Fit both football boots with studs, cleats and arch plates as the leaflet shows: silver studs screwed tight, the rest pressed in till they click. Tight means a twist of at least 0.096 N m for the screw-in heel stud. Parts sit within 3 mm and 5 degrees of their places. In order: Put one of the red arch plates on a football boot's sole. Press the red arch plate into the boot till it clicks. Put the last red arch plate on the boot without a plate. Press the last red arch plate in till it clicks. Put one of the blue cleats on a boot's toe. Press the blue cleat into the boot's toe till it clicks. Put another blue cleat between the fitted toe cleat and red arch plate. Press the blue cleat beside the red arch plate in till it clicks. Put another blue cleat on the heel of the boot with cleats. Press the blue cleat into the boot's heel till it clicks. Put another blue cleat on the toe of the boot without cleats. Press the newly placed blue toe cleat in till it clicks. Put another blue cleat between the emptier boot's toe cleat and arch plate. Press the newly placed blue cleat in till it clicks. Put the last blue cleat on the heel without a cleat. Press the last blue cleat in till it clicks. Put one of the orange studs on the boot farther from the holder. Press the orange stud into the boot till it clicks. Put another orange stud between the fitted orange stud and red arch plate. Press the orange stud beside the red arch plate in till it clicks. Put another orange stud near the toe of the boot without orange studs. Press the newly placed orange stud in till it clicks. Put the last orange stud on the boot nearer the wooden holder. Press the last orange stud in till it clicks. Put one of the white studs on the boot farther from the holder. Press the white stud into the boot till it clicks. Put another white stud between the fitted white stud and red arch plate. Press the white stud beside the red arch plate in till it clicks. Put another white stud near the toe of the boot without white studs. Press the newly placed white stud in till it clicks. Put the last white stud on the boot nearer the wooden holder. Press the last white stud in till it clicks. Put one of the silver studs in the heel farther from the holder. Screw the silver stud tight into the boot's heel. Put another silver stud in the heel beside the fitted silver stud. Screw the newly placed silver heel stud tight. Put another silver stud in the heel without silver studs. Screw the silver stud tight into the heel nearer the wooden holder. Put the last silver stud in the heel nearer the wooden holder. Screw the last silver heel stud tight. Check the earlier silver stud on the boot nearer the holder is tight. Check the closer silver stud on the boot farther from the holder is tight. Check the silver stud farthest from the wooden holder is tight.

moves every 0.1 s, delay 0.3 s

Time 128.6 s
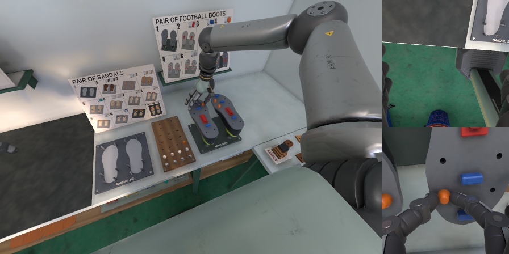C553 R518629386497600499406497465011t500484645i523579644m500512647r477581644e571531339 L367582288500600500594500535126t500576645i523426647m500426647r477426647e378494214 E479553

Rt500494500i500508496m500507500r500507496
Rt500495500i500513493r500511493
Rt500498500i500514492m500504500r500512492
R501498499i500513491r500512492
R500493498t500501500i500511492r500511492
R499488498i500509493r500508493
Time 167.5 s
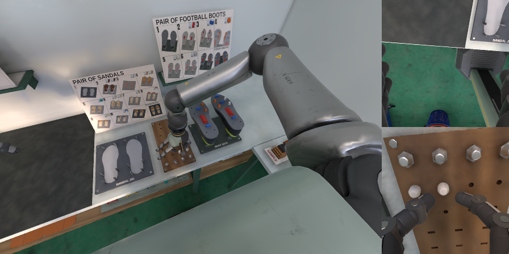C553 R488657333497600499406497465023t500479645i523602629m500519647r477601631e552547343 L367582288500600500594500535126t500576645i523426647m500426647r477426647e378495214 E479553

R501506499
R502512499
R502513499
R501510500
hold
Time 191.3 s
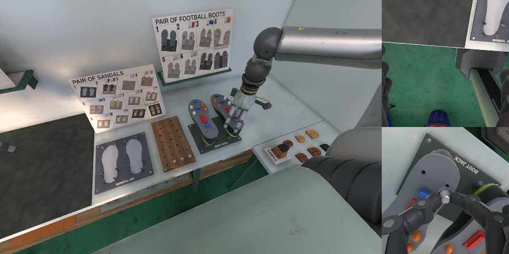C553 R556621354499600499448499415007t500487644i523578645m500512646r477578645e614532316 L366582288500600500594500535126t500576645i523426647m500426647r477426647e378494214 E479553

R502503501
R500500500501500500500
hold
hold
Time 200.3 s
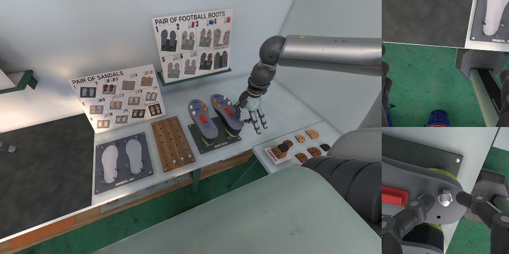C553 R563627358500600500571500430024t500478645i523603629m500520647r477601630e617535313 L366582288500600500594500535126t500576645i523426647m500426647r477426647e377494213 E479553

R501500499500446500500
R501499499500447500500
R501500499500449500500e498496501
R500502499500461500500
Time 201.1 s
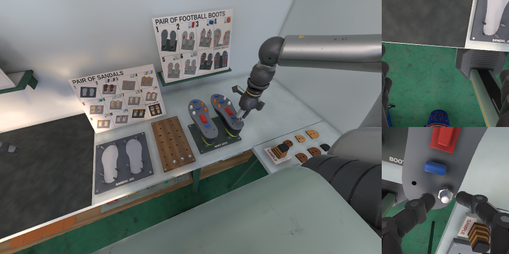C553 R562628357500600500572500570024t500479645i523603629m500520647r477601630e616532314 L366582288500600500594500535126t500576645i523426647m500426647r477426647e378494214 E479553

hold
Rt500507500i500501499m500491500r500503497
Rm500485495
Rm500485494r500503497
Rt500503500m500485494r500503497
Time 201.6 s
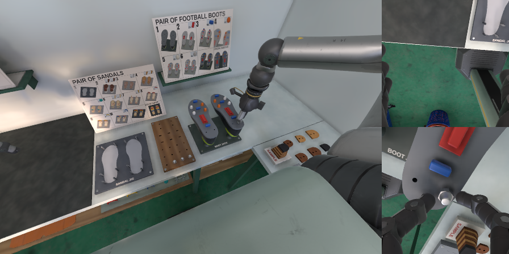C553 R562629357500600500564500577024t500479645i523603629m500520647r477601630e616533314 L366582288500600500594500535126t500576645i523426647m500426647r477426647e378494214 E479553

Rt500503500m500486493
R500500498t500505500m500486493
Rt500506500r500503497
Rt500508499
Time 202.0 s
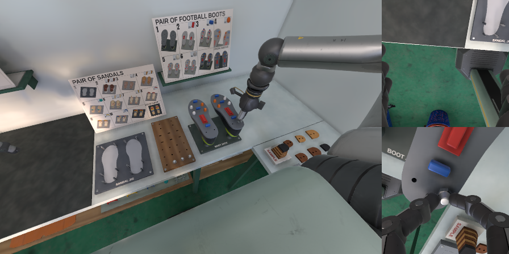C553 R562628358500600500564500577010t500484645i523604628m500511644r477602630e616533314 L366582288500600500594500535126t500576645i523426647m500426647r477426647e378495214 E479553

Rt500509498
Rt500509496
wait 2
R500500499500522500500
R500500498500543500500
R501500498499550500500e500501501
R501501498499552501500
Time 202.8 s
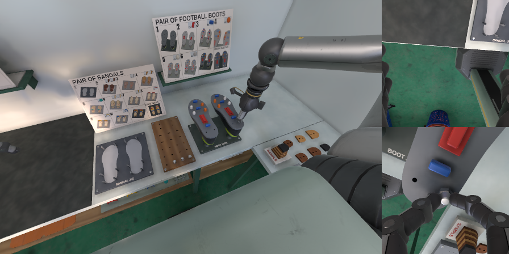C553 R562628357500600500567500574008t500486645i523604628m500512644r477603629e616533314 L366582288500600500594500535126t500576645i523426647m500426647r477426647e378495214 E479553

R500500498500551500500
R500500498500552500500e498500502
R500500498500551501500
R500500498499551501500
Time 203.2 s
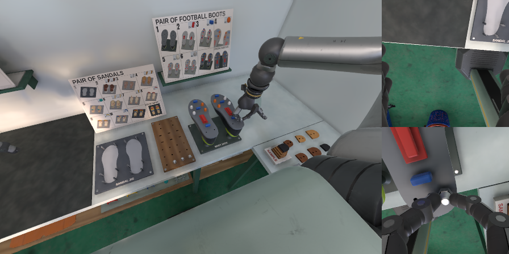C553 R562628357500600500600500506008t500486645i523604628m500512644r477603629e617534314 L366582288500600500594500535126t500576645i523426647m500426647r477426647e378494214 E479553

R500500499499551500500
R500500499499551500500e497500503
R500500498500552500500
R500500499500552500500
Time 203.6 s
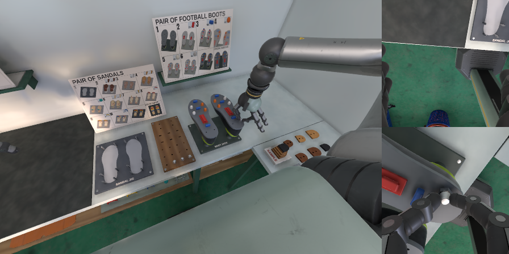C553 R562628357500600500576500435008t500486645i523604628m500512644r477603629e617535314 L366582288500600500594500535126t500576645i523426647m500426647r477426647e378494214 E479553

R500500499500551500500e500501501
R500500499500551501500
R500500499500551501500
R500500499499551500500e499500502
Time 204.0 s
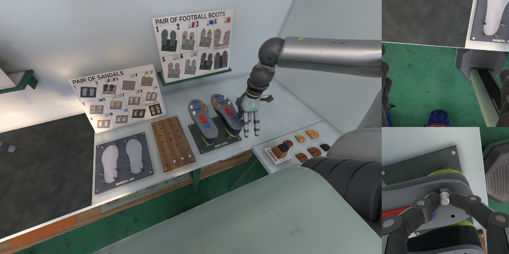C553 R562628357500600500507500400008t500486645i523604628m500511644r477603629e617536314 L366582288500600500594500535126t500576645i523426647m500426647r477426647e378494214 E479553

R500500499499550500500
R500500499500550500500
R501500499500551501500e500502500
R501500499500551501500
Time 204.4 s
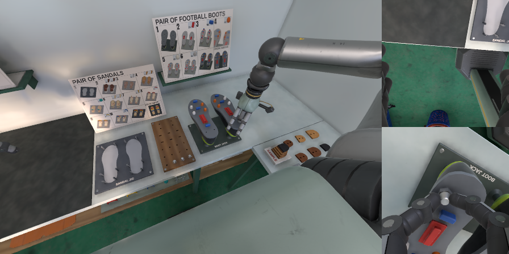C553 R562628357500600500434500425008t500486645i523604628m500511644r477603629e617537314 L366582288500600500594500535126t500576645i523426647m500426647r477426647e378494214 E479553

R501500499499551501500
R501500499499552500500e497500503
R500500499500552500500
R500500499500551500500
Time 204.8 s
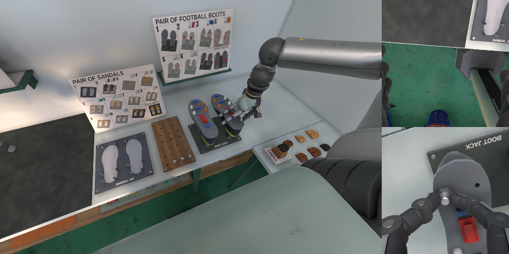C553 R562628357500600500402500483008t500486645i523604628m500512644r477603629e618538314 L366582288500600500594500535126t500576645i523426647m500426647r477426647e378494214 E479553

R501500499500551501500e500501500
R501500499500551501500
R501500498500552500500
R501500498500551500500
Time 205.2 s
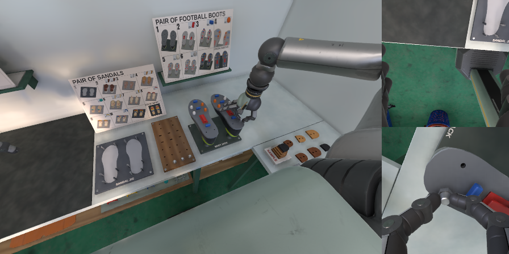C553 R562628357500600500424500565008t500486645i523604628m500512644r477603629e618539315 L366582288500600500594500535126t500576645i523426647m500426647r477426647e378494214 E479553

R501500499500551500500e498499502
R501500499500547501500
R501500498500530501500
hold
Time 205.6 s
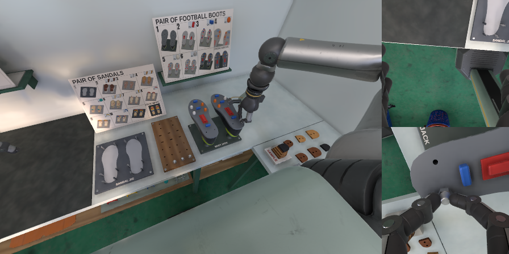C553 R562628357500600500483500599008t500486645i523604628m500512644r477603628e618540314 L366582288500600500594500535126t500576645i523426647m500426647r477426647e378494214 E479553

hold
hold
Rt500499500m500492497r500501499
Rt500499500m500499500r500501500
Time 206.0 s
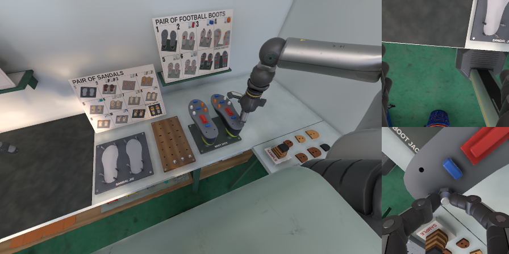C553 R562629357500600500529500596008t500486645i523604628m500512644r477603628e618540314 L366582288500600500594500535126t500576645i523426647m500426647r477426647e378495214 E479553

R500498499m500501500
R500496499500496499500
R500496499500477499500t500499500m500501500r500501500
R500498499500457500500t500498500m500501500e498496501
R500499499500448500500t500496500m500504500
R500499499500446500500
